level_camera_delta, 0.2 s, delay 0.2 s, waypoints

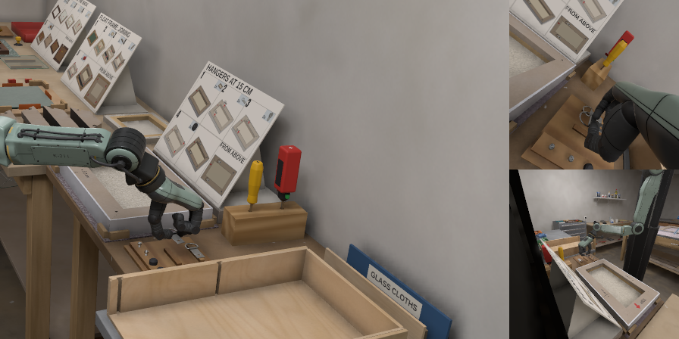R -83 740 1453, 5 100 1, 87 -5 49, 2, tips 22 40 129, 24 70 131, 8 52 83, -14 50 73. Camera 783, 4 36 93, 99 -12 0

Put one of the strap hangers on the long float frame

R493493536502501491498t500502500i501498500m500500500r500500500
